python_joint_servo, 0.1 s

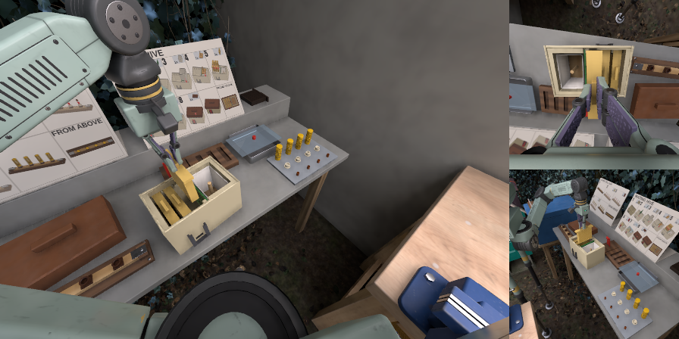R joints -77 111 59 115 56 107 103, 573 78 261, 0 0 -100, -47 88 0, 7. Torso joints 617. Base. Camera 233 -21 547, 66 -18 -73, -26 -96 0
arm.servo_j([-1.349, 1.942, 1.021, 2.005, 0.978, 1.861, 1.801])
arm.gripper.move(0.007)
torso.move(0.617)
base.move(0.000, 0.000, 0.000)

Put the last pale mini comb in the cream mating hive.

arm.servo_j([-1.350, 1.931, 1.040, 2.026, 0.994, 1.848, 1.791])
